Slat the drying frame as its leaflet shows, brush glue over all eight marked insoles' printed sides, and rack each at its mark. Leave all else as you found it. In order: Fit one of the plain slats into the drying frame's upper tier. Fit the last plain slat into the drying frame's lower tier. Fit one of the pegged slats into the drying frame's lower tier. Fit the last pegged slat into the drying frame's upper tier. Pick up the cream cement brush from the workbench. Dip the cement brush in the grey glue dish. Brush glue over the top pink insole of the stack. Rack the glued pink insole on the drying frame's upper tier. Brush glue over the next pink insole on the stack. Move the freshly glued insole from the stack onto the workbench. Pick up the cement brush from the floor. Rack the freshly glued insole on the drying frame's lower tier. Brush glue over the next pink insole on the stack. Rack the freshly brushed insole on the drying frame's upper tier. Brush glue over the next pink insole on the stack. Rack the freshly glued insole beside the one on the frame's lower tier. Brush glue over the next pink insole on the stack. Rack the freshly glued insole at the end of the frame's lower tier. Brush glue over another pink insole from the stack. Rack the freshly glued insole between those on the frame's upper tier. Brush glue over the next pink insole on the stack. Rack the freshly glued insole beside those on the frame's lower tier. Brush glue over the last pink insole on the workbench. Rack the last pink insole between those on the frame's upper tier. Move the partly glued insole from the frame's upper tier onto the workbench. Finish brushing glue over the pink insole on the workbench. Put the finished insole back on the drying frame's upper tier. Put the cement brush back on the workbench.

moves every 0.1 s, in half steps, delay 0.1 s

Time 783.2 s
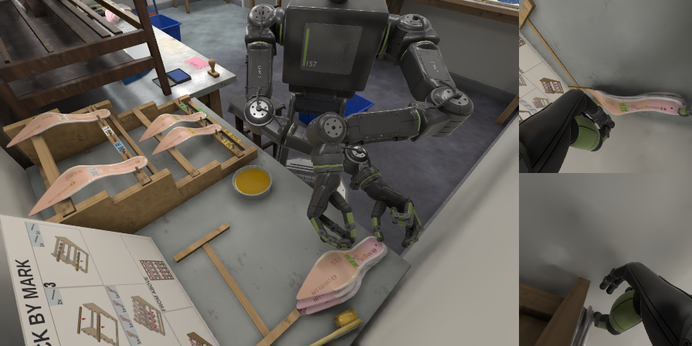C548 R576640321474527407595491471040t515520624i524574626m506574625r491540566l479539560e500612408 L543618311558530424570433526000t512454620i521449626m504442626r488447619l472435610e603586372

hold
Rt503500501
hold
hold
Rt503500500
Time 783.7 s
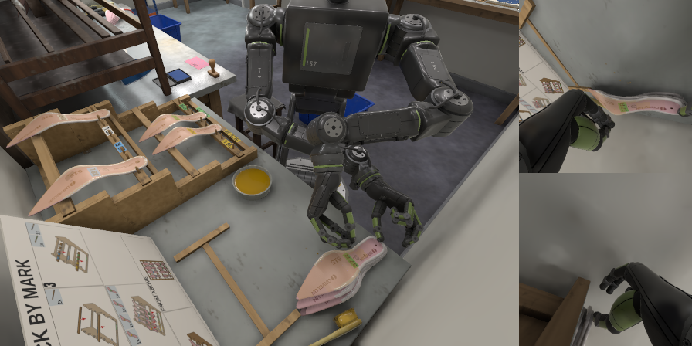C548 R576640321474527407595491471040t515520625i524574626m506574625r491540566l479539560e500612408 L543618311558530424570433526000t512454620i521449626m504442626r488447619l472435610e603586372

hold
hold
hold
hold
hold
